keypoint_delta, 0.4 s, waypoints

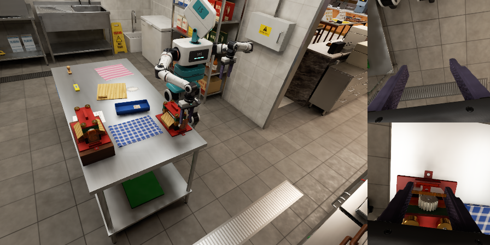R 99 879 1092, -4 100 -4, -85 -5 -53, 59. L 422 739 1557, 0 100 0, 84 0 55, 80. Base. Camera 1005, 6 63 77, 99 -10 0

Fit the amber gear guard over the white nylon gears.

R488503512511497485518501490 L500500500 B500500500
